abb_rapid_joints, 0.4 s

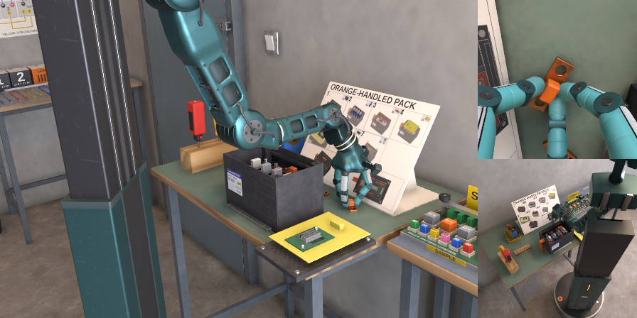R joints -44 17 73 -22 -60 -141, 418 283 20, -6 -1 -100, -98 -19 6, 11, tips 0 -24 153, 8 4 153, -8 4 153. Torso joints 822. Base. Camera 350 -1003 630, -16 92 -35, 99 14 -7
MoveAbsJ [-43.8,16.7,73.3,-21.9,-60.2,-141.0], vmax, fine, tool0;
g_MoveTo 11.2;
Set_thumb [0.0,-23.8,153.2];
Set_index [7.7,4.5,153.2];
Set_middle [-7.7,4.4,153.0];
Set_torso [822.1];
Set_base [0.0,0.0,0.0];

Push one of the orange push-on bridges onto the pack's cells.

MoveAbsJ [-43.9,16.3,78.9,-20.9,-65.0,-143.1], vmax, fine, tool0;
g_MoveTo 0.0;
Set_thumb [0.0,-8.7,146.1];
Set_index [-9.1,-5.0,141.5];
Set_middle [7.9,-4.6,142.5];
Set_base [0.3,0.0,0.0];
